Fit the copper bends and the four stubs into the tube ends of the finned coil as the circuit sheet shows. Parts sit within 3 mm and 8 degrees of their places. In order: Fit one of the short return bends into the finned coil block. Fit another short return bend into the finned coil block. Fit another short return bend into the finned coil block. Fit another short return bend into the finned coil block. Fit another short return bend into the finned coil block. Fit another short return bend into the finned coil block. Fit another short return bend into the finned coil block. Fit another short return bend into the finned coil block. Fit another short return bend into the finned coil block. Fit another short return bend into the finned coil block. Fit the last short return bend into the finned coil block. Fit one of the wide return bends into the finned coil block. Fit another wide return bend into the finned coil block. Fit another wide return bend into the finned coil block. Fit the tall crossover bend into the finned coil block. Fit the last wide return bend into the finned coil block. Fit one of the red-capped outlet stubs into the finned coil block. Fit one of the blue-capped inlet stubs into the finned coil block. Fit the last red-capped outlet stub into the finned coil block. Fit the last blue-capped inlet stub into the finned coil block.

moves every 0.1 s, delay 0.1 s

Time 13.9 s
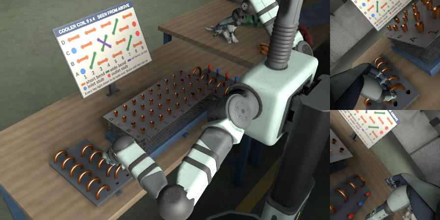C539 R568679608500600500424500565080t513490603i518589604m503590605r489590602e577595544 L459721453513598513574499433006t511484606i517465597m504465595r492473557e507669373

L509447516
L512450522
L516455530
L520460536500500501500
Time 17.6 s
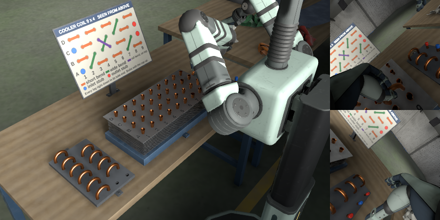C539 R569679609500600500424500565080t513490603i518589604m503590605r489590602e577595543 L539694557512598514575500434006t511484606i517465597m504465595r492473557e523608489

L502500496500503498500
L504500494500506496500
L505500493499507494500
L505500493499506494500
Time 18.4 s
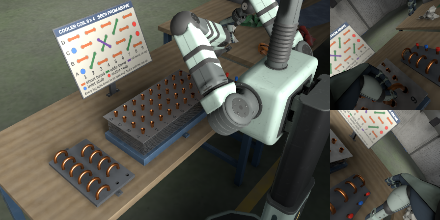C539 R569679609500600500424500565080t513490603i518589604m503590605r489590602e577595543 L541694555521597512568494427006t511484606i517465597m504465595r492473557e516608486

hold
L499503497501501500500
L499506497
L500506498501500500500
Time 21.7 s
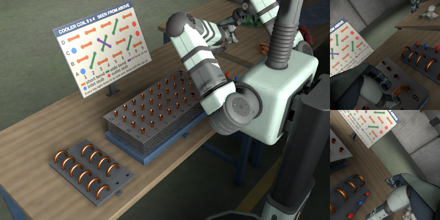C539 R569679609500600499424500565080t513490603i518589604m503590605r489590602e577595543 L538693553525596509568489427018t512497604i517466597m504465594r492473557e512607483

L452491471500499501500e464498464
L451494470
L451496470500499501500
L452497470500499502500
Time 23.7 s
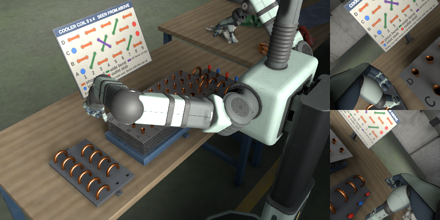C539 R569679608500600500424500565080t513490603i518589604m503590605r489590602e577595543 L436704494515598512574497432018t512497604i517466597m504465594r492473557e478629414

L469537482501499502500
L478540486
L489533492
L497523497
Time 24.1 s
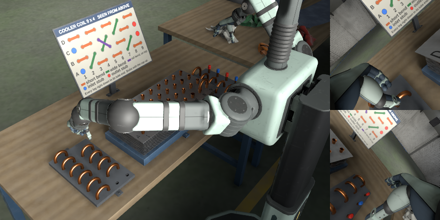C539 R568679608500600500424500565080t513490603i518589604m503590605r489590602e577595543 L422720486514598513574498433018t512497604i517466597m504465594r492473557e475638417

L501511500
hold
hold
hold
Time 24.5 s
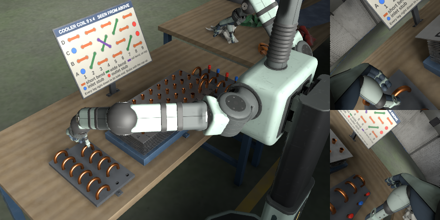C539 R568679608500600500424500565080t513490603i518589604m503590605r489590602e577595543 L421727485514598513574499433018t512497604i517466597m504465594r492473557e474641418

hold
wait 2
L502498501
hold
L502499501
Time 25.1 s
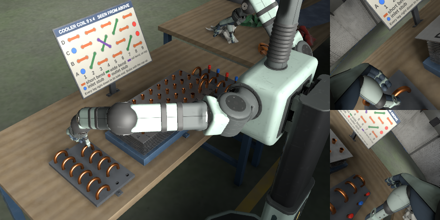C539 R568679608500600500424500565080t513490603i518589604m503590605r489590602e577595543 L421726486514598513575499433018t512497604i517466597m504465594r492473557e474641418

hold
hold
L502503502
L504507503
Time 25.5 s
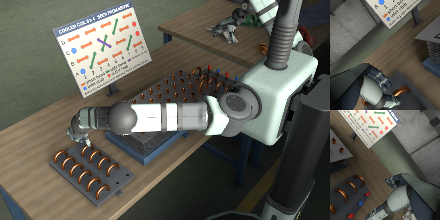C539 R568679608500600500424500565080t513490603i518589604m503590605r489590602e577595543 L421726486514598513575499433018t512497604i517466597m504465594r492473557e474641419

L504510502
L503511500
L502509499
L503505498
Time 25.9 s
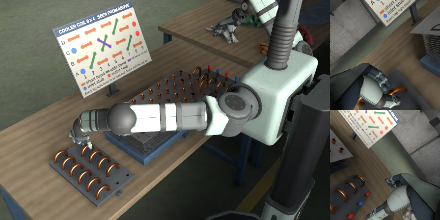C539 R569679608500600500424500565080t513490603i518589604m503590605r489590602e577595543 L422731487514598513574499433018t512497604i517466597m504465594r492473557e474643420

hold
L502500499
hold
L501499500
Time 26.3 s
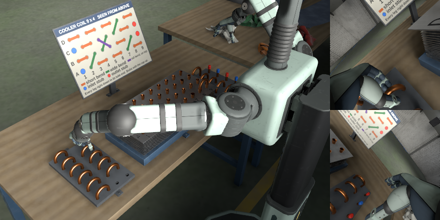C539 R569679608500600500424500565080t513490603i518589604m503590605r489590602e577595543 L422732486514598513575499433018t512497604i517466597m504465594r492473557e474644420

Lt499488500
hold
Lt500489500
Lt501491500
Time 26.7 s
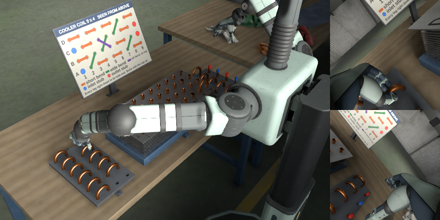C539 R568679608500600500424500565080t513490603i518589604m503590605r489590602e577595543 L422732486514598513575499433009t511487605i517465597m504465594r492473557e474644420

hold
hold
Lm500501499
Lt500494500i500502499m500502498
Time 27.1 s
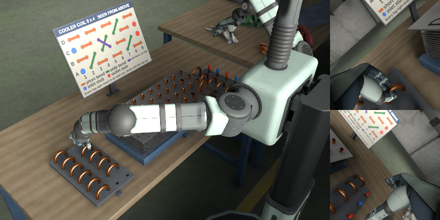C539 R569679608500600500424500565080t513490603i518589604m503590605r489590602e577595543 L422732486514598513574499433007t512484605i517464598m504465595r492473557e474644420

Li500503499
Li500504498m500503497
hold
hold
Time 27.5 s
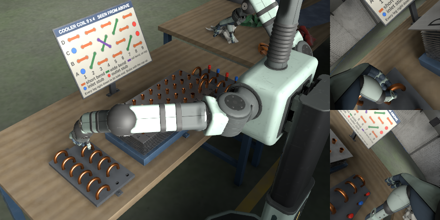C539 R569679608500600500424500565080t513490603i518589604m503590605r489590602e577595543 L422732486514598513574499433007t512485605i517465598m504465594r492473557e474644420

L501493500
L502486500
L502476500
L503466500
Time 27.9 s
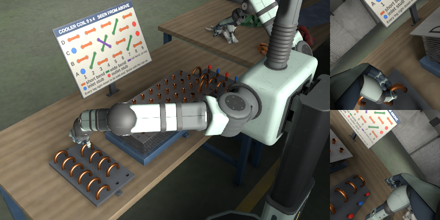C539 R568679608500600500424500565080t513490603i518589604m503590605r489590602e577595543 L422729486514598513574499433007t512485606i517466597m504465593r492473557e474642419

L505455502
L509448506e506478492
L513447511e506478495
L518450516e506478500
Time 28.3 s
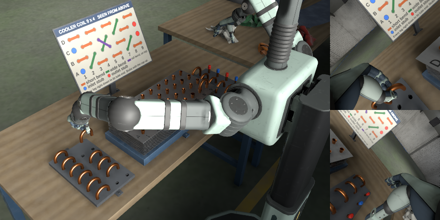C539 R569679608500600500424500565080t513490603i518589604m503590605r489590602e577595543 L424710488513598514575499433007t512485606i517466597m504465593r492473557e476634415

L524455522
L528460527
L532467532
L536474535
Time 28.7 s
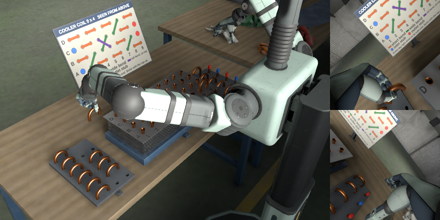C539 R568679608500600500424500565080t513490603i518589604m503590605r489590602e577595543 L434692498513598514575499433007t512485606i517466597m504465593r492473557e479624416

L538480537
L539484538
L540488538500500501500e503488532
L540492539
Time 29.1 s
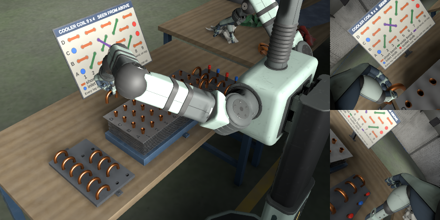C539 R569679608500600500424500565080t513490603i518589604m503590605r489590602e577595543 L450684514513598513575499433007t512485606i517466597m504465593r492473557e481616425

L540495539
L540497539
L540498539501500500500
L540500539
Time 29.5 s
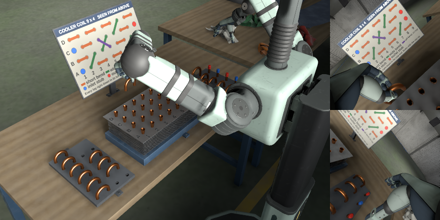C539 R569679609500600500424500565080t513490603i518589604m503590605r489590602e577595543 L466682531513598513575499433007t512485606i517466597m504465593r492473557e484611441

L540501538
L540502538e517501545
L539504539e519504545
L539505539e522506545
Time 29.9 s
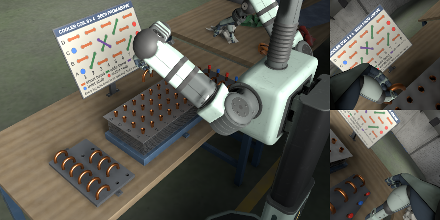C539 R569679609500600500424500565080t513490603i518589604m503590605r489590602e577595543 L483683548513598514575500434007t512485606i517466597m504465593r492473557e490609459

L539506538501500501500e526508544
L539507538e529510542
L539508538e531513541
L537509536
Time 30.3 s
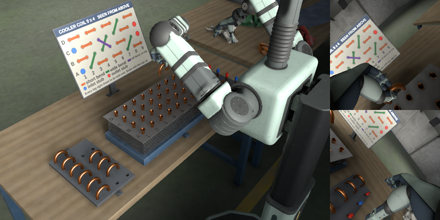C539 R569679609500600500424500565080t513490603i518589604m503590605r489590602e577595543 L499686566512598514575500434007t512485606i517466597m504465593r492473557e501612477

L532511531
L525512524
L514512514
L506512504
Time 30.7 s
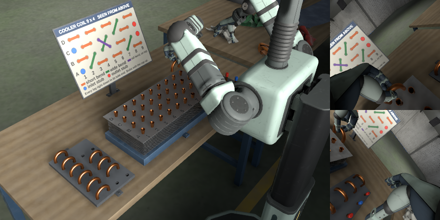C539 R569680609500600499424500565080t513490603i518589604m503590605r489590602e577595543 L512692579512598514575500433007t512485606i517466597m504465593r492473557e514618491

L501507499
hold
hold
hold
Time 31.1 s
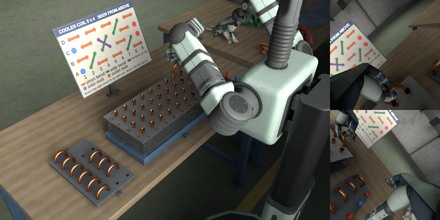C539 R569679609500600500424500565080t513490603i518589604m503590605r489590602e577595543 L513694579512598514575500434007t512485606i517466597m504465593r492473557e515621493

hold
hold
L499499497
L498499497
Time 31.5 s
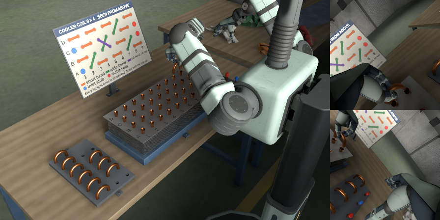C539 R569679609500600499424500565080t513490603i518589604m503590605r489590602e577595543 L513694580512598514575501434007t512485606i517466597m504465593r492473557e515621493

hold
hold
hold
L501501498499501498500
L501503499498502496500
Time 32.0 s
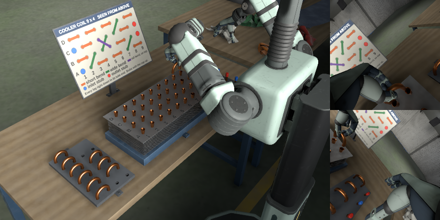C539 R569679609500600500424500565080t513490603i518589604m503590605r489590602e577595543 L512694579512598514575501434007t512485606i517466597m504465593r492473557e515621493

L500504500497503495500
L500504500498503495500
L501505499499501497500
L501506498
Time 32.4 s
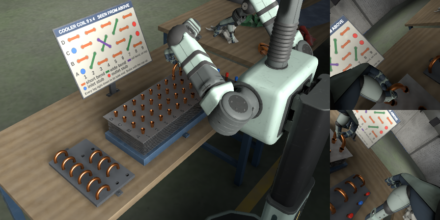C539 R569679609500600500424500565080t513490603i518589604m503590605r489590602e577595543 L513696580519598510572494431007t512485606i517466597m504465593r492473557e513622493

L501506498
L501506498
L500506498
L500506498
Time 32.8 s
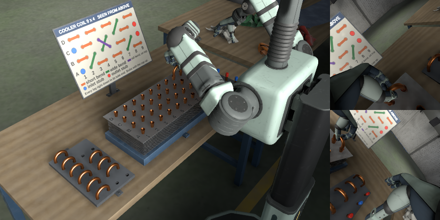C539 R569679609500600500424500565080t513490603i518589604m503590605r489590602e577595543 L513699580519598510572493431007t512485606i517466597m504465593r492473557e513624494

L499504499499500499500
L499502499498500497500
L499500499498500498500
hold
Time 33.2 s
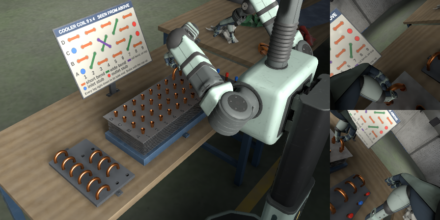C539 R569679609500600500424500565080t513490603i518589604m503590605r489590602e577595543 L513701580521597508572490431007t512485606i517466597m504465593r492473557e513626494

hold
Lt500507500i500499500m500500501
Lt502514499
L500499498t504513499i500498500
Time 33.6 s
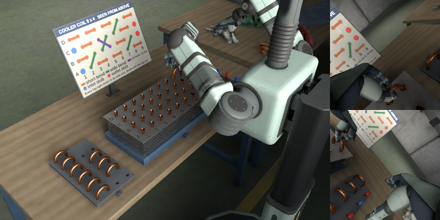C539 R569679609500600500424500565080t513490603i518589604m503590605r489590602e577595543 L513701580522597508572489431008t512486606i517466597m504466593r492473557e514626495

Lt502512499
Lt499504499i500500501
Lt498500500i500501500
Lt498497500
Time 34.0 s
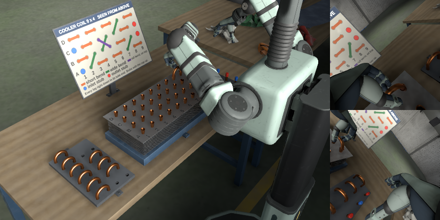C539 R569679609500600500424500565080t513490603i518589604m503590605r489590602e577595543 L513701580522597508572489431023t514500605i517464597m504465594r492473557e514626495

Lt500497500
Lt500498500
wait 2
L501491498
L500483497
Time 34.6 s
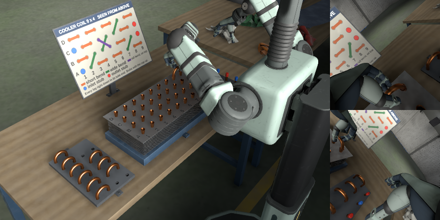C539 R569679609500600500424500565080t513490603i518589604m503590605r489590602e577595543 L513701580522597508572489431019t512497605i517465597m504465594r492473557e514626495

L496479493
L491481487
L482483475
L473486464
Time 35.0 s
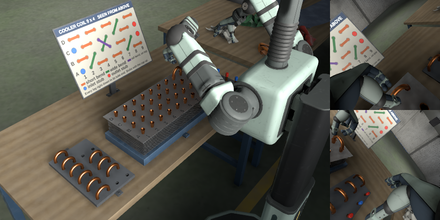C539 R569679609500600499424500565080t513490603i518589604m503590605r489590602e577595543 L511694578522597508572489431019t512497605i517465597m504465594r492473557e512621492

L467490458e465488464
L466493456501500501500e466492462
L466495456e469493460
L466497456e473495460
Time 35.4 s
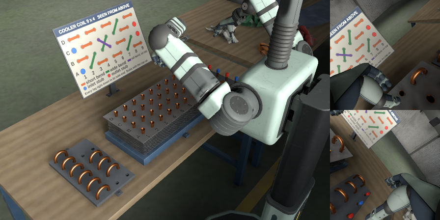C539 R569679609500600499424500565080t513490603i518589604m503590605r489590602e577595543 L498690562521597508572490431019t512497605i517465597m504465594r492473557e498614476

L466499456500499501500e475498459
L466501456
L466502456500500501500
L466503456500500501500
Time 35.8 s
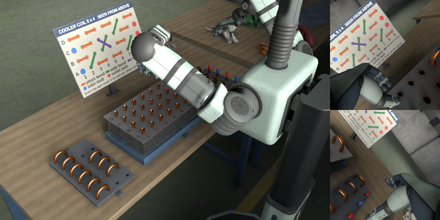C539 R569679609500600499424500565080t513490603i518589604m503590605r489590602e577595543 L483689543520598509573492432019t512497605i517465597m504465594r492473557e487613458

L466505457501499501500
L466506457
L467508457500500501500e489514458
L467509457500500501500e491516459
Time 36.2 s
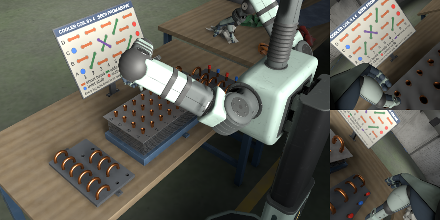C539 R569679609500600500424500565080t513490603i518589604m503590605r489590602e577595543 L469691525518598511573494432019t512497605i517465597m504465594r492473557e481615439

L467511458501499501500e494517461
L467512458501499501500e497517463
L468515459e498519466
L468517460500500502500
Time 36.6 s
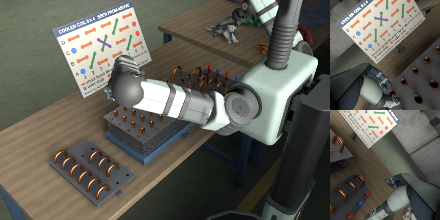C539 R569679608500600500424500565080t513490603i518589604m503590605r489590602e577595543 L454696507517598512574496433019t512497605i517465597m504465594r492473557e479622421

L469521461
L470524462
L473528464501499501500
L475532467
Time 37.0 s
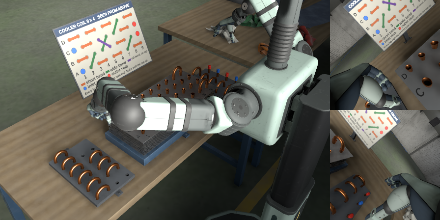C539 R569679608500600500424500565080t513490603i518589604m503590605r489590602e577595543 L440705491515598512574497433019t512497605i517465597m504465594r492473557e479630409

L480537474
L486538481
L493532490500500501500
L498522496
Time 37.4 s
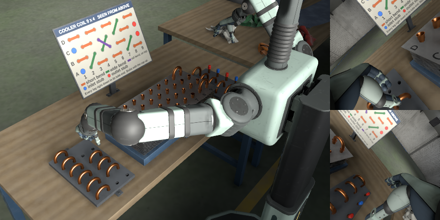C539 R568679608500600500424500565080t513490603i518589604m503590605r489590602e577595543 L431720479515598513574498433019t512497605i517465597m504465594r492473557e478638406

L501510500
hold
hold
hold
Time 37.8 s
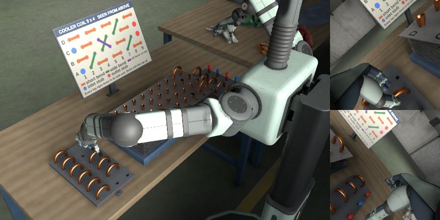C539 R568679608500600500424500565080t513490603i518589604m503590605r489590602e577595543 L430727478514598513574498433019t512497605i517465597m504465594r492473557e478640407

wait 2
L502499501
hold
L503499501
hold
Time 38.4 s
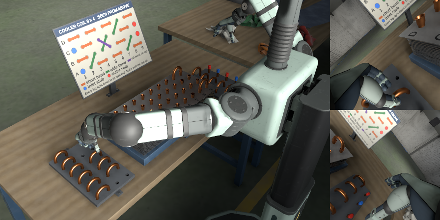C539 R568679608500600500424500565080t513490603i518589604m503590605r489590602e577595543 L430726478514598513574498433019t512497605i517465597m504465594r492473557e477640407

hold
L501499500
L501501500
L501504499
L501507499
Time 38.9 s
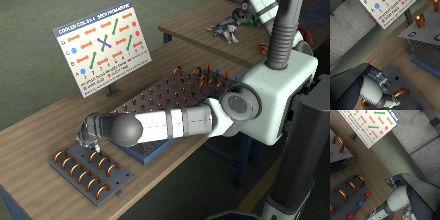C539 R569679608500600500424500565080t513490603i518589604m503590605r489590602e577595543 L431727479514598513574498433019t512497605i517465597m504465594r492473557e477640407

L502510499
L502510499
L503508498
L503504499
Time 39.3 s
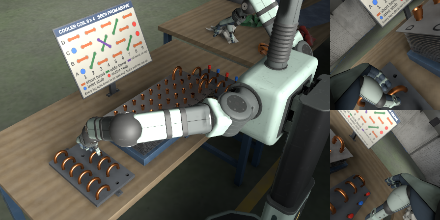C539 R568679608500600500424500565080t513490603i518589604m503590605r489590602e577595543 L431731478514598513574498433019t512497605i517465597m504465594r492473557e477642409

hold
hold
hold
Lt499487500
